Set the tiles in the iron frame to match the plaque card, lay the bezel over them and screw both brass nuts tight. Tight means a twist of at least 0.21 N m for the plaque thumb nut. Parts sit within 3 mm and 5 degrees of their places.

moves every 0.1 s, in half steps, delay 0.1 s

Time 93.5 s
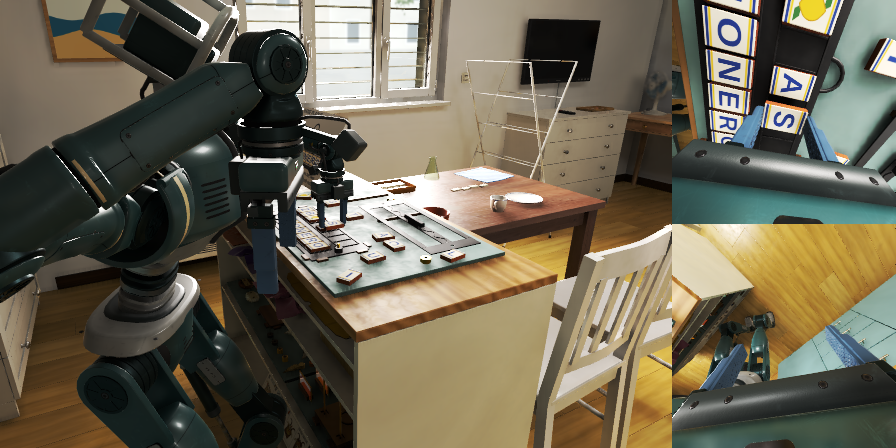C521 R484561372500600501492500400110e428539334 L497622565500600500589500546055e434554601

L500500500
hold
L499500498500498500500
L500504500
L501508502
L503512501
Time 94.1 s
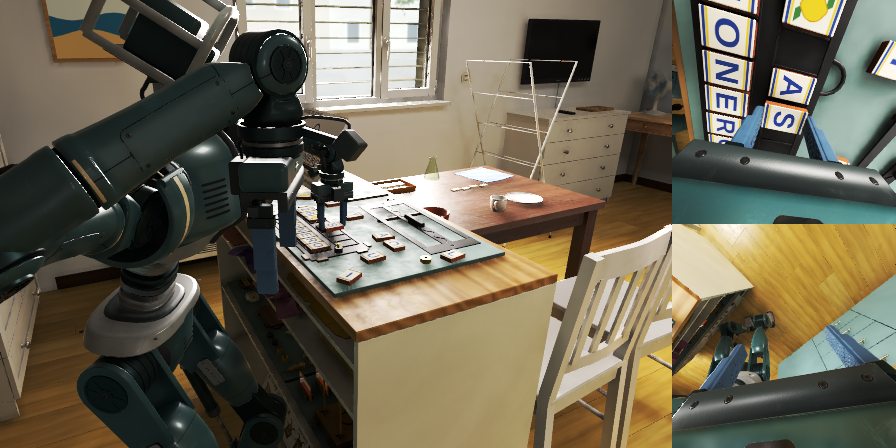C521 R484561372500600500492500400110e428539334 L497623565500600500589500546055e434554601

L500516500
L499518498
L499514498
L500508500
hold
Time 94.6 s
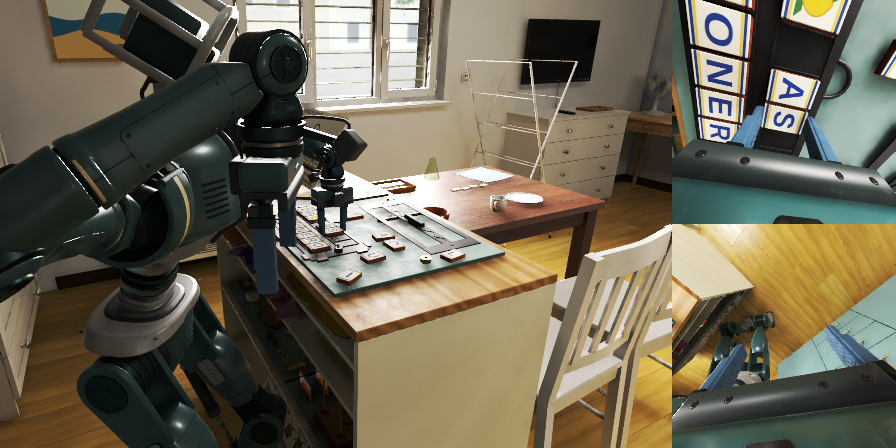C521 R484561372500600500492500400110e428539334 L497626565500600500589500546055e435554601

hold
L500502500499500498515
L500502500499500498511
hold
hold
L500496500
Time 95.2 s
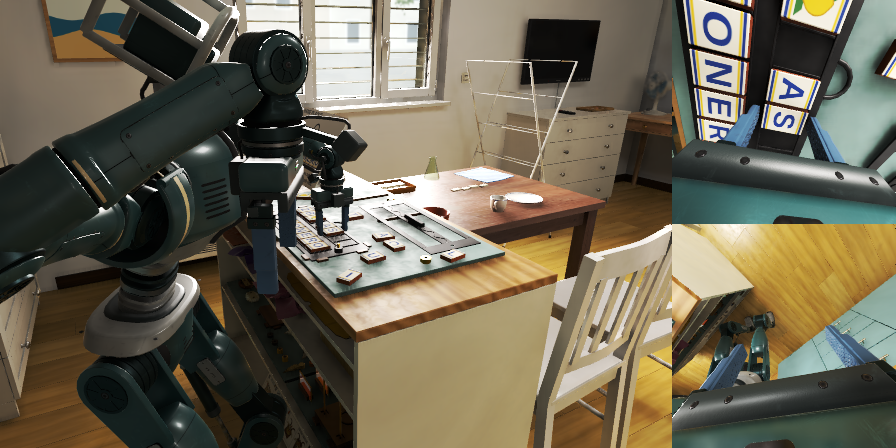C521 R484561372500600500492500400110e428539334 L497627565501600500589499546066e435554601

L503478501
L511458499
L540452491501506502505
L577460484501512502500
L606476478500514500500
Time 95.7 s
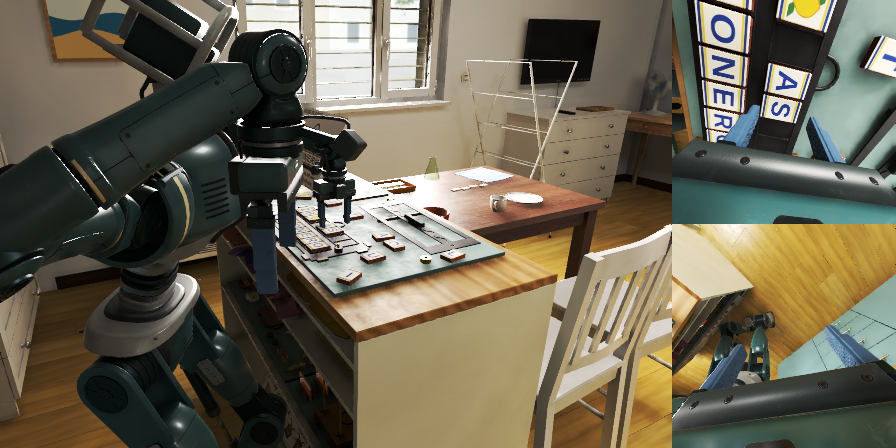C521 R483561372500600500492500400110e428539334 L501620564501600500589499545066e437555601

L615492476500516500497e612528473
L611500476500516500500e606518467
L598506478502514499500e589516464
L563518487502510499500
L530528494
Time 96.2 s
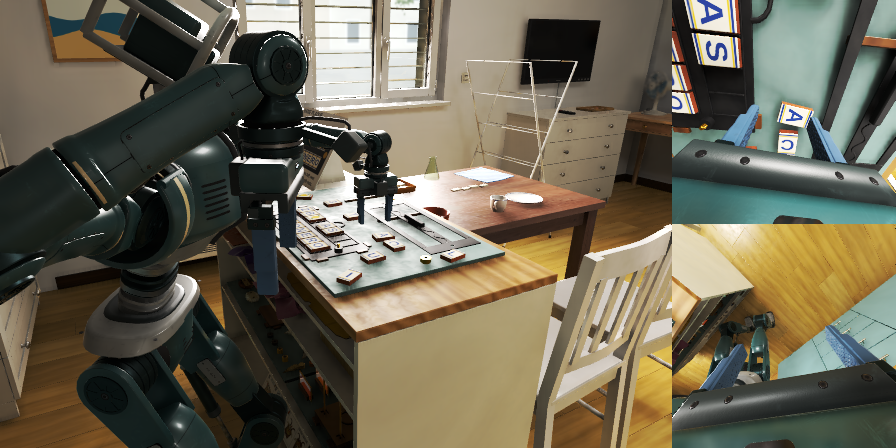C521 R484561372500600500492500400110e428539334 L529617559500600500595501532068e464562595

L511522499
hold
L500502500
hold
hold
hold
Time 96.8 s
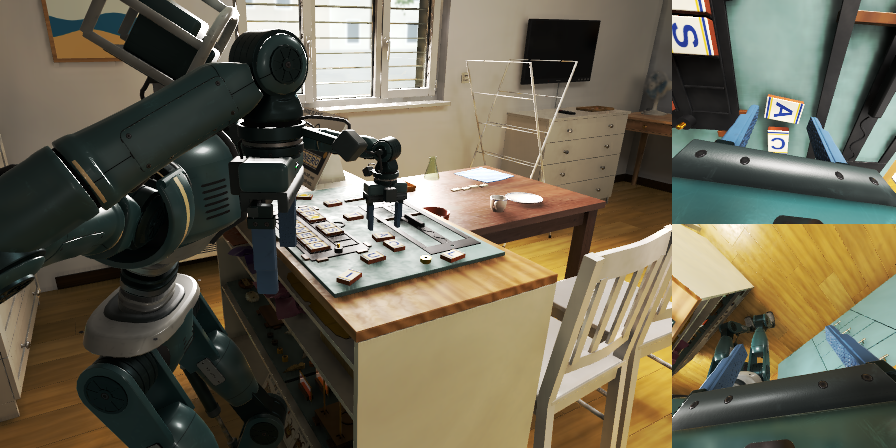C521 R484561372500600500492500400110e428539334 L533621558500600500595500530068e467563593

L500512500
L500524500499498498500
L500528500
L500524500500498500500
L499518498
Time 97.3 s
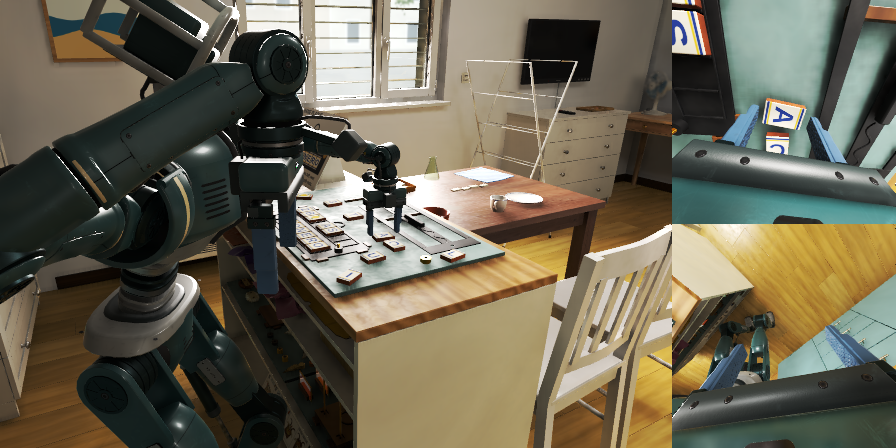C521 R484561372500600500492500400110e428539334 L533626558500600500595500531068e467565593

L502512499500500500482
L500506500
L500502500
hold
L500496500
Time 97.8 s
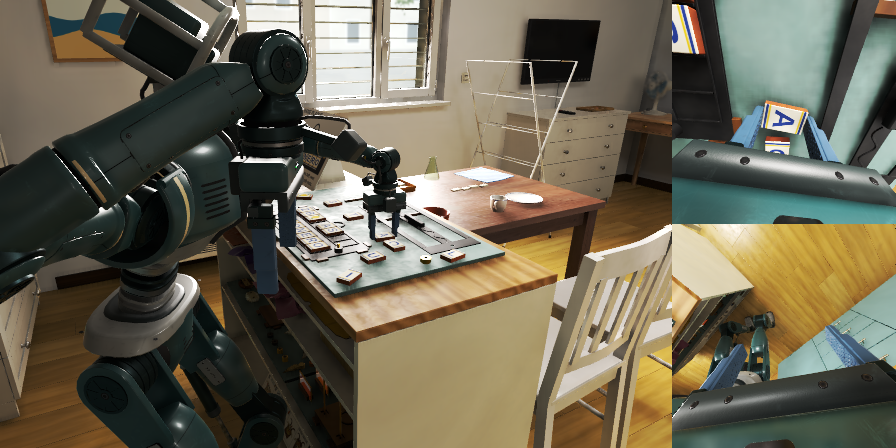C521 R484561372500600500492500400110e428539334 L533628558500600500595500531055e468565593

L498480501
L494460501500498500493
L469448500500494500504
L436448498500490500500
L409468496500488500500
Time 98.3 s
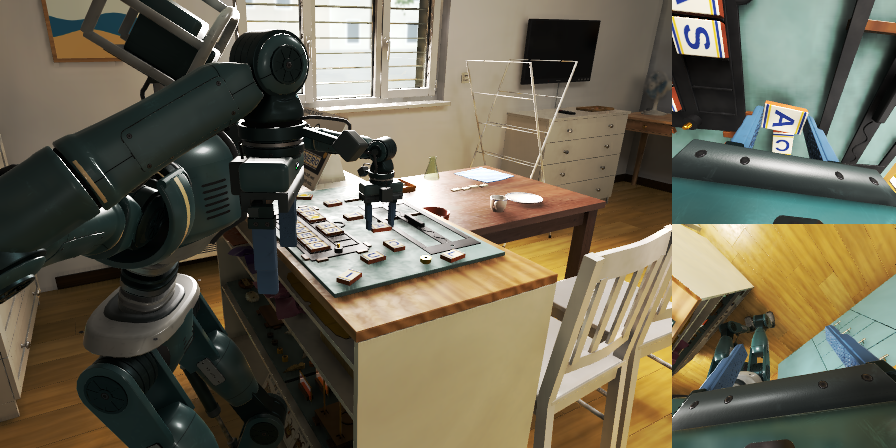C521 R484561372500600500492500400110e428539334 L528620558500600500594500534055e465563594

L392490494501486502500
L394506495499484503500
L411514496499486503500
L445526496499492503500
L474530497
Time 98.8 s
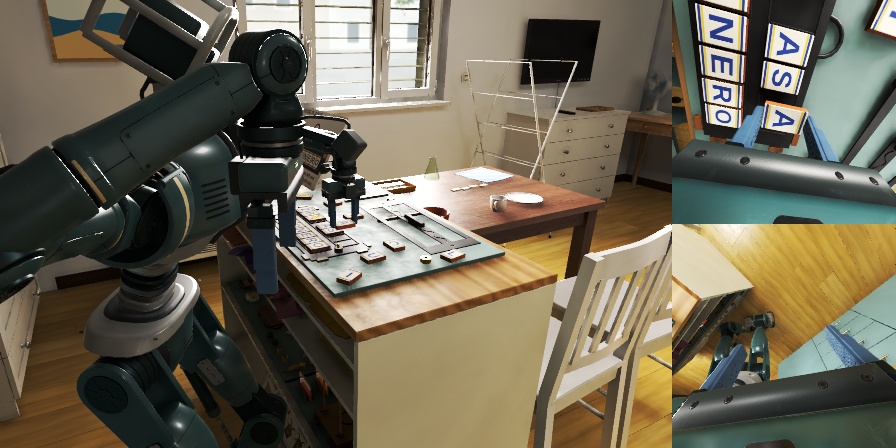C521 R483561372500600500492500400110e428539334 L503619556500600500589500546055e444558601

L493522499
hold
hold
hold
L502504499499498498500
L502508499
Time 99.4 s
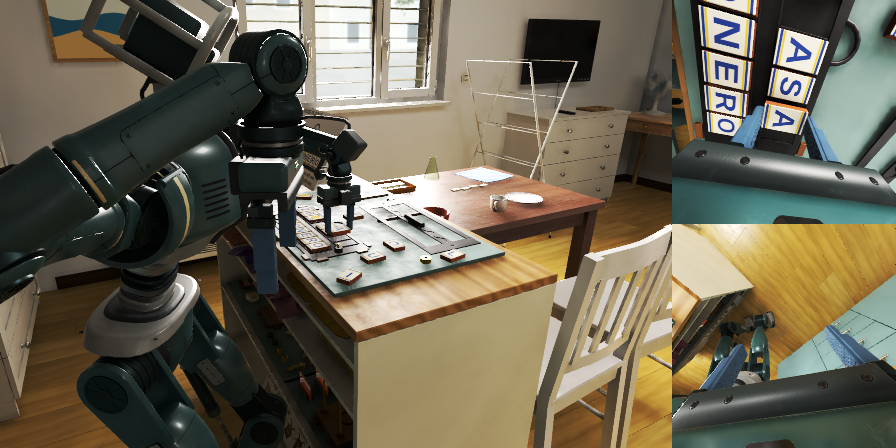C521 R484561372500600500492500400110e428539334 L502622556500600500589500546055e444558601

L500514500499500498500
L500518500
L500518500
L500514500
L500508500
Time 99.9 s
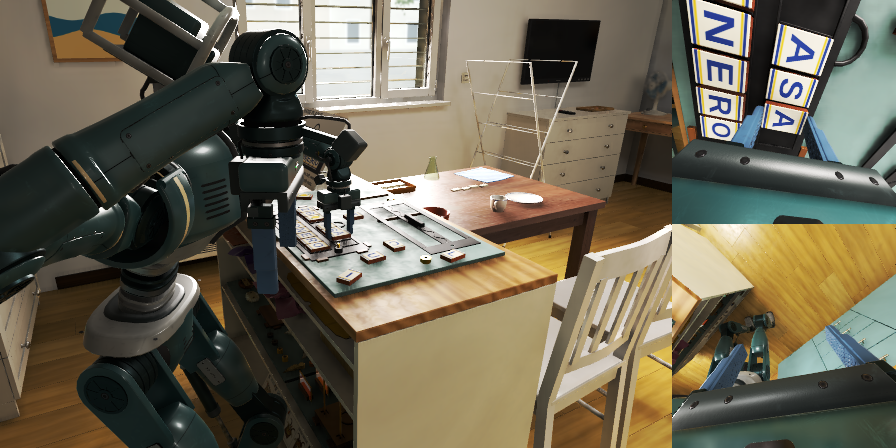C521 R484561372500600500492500400110e428539334 L502626556501600500589499546055e444558601

hold
hold
L500502500500500500514
L500502500500500500511
hold
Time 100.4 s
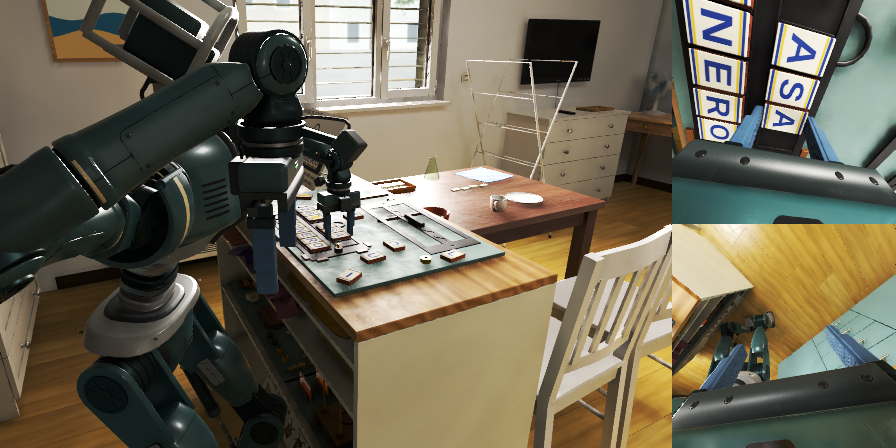C521 R484561372500600500492500400110e428539334 L502627556501600500589499546062e444558601

L500500500
L500486500
L499466503
L493454521500504500500
L483454555500510500505
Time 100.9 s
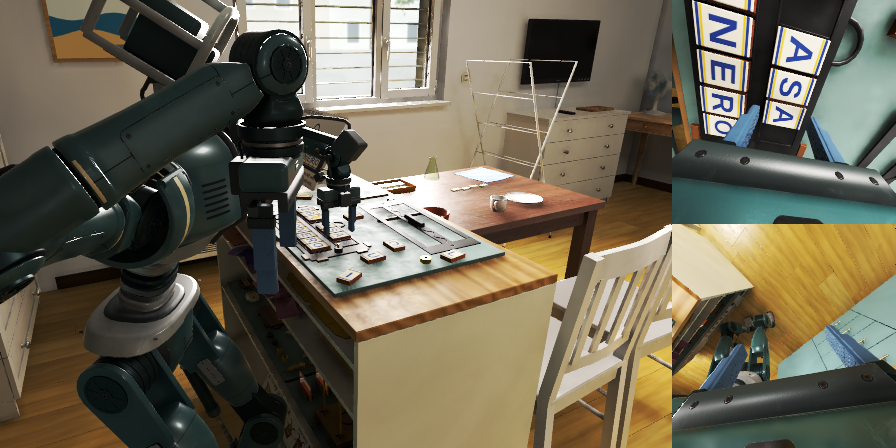C521 R484561372500600500492500400110e428539334 L502621558501600500589499545066e441557601

L473466585500514500500
L468486606500518500500e413478501
L465498614500520500500
L464502616500520500505
L463502619500520500504
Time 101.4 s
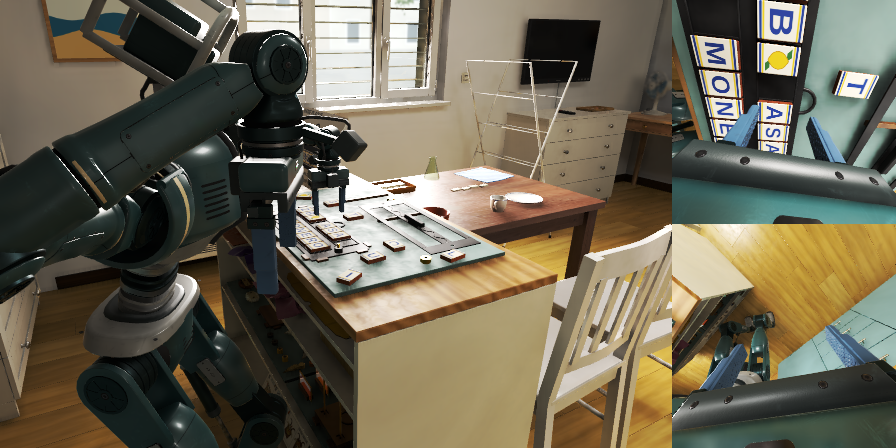C521 R484561372500600501492500400110e428539334 L494617581501600499595499532071e424552601

L463502619500520500497e450488489
L464502616500520500500e460496491
L464502616500522500500e470498493
L465502618503522501500e485500496
L463500619503520501500
